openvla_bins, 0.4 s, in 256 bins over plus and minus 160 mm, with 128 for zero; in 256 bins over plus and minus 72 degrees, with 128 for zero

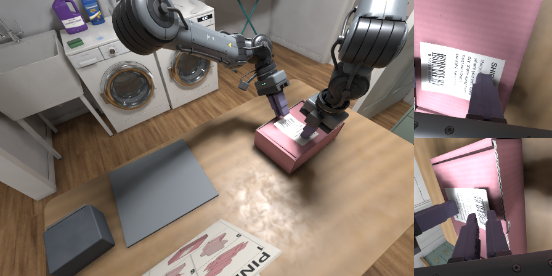R 243 -85 637, 44 87 22, -37 -4 93, 14. L 301 -14 593, 0 53 85, 58 69 -43, 0. Base. Camera 1418, -9 -64 -76

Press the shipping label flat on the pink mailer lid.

87 123 104 129 135 136 147 128 128 128 128 128 128 1 128 128 128
